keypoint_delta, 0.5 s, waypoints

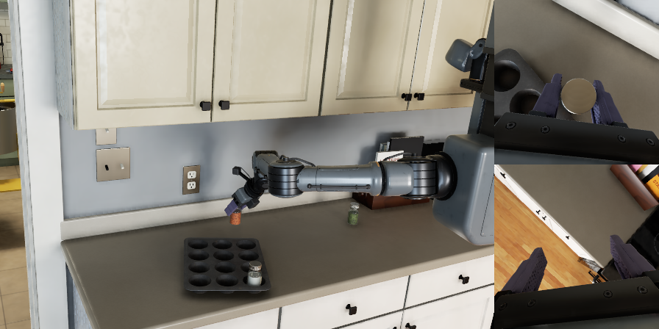R 978 453 1754, -44 85 29, 16 -25 96, 94. L 2 757 1778, -46 78 43, 68 0 73, 44. Base. Camera 887, 2 31 95, 100 -6 0

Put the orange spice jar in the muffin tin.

R500500500 L399522402475501482499501488
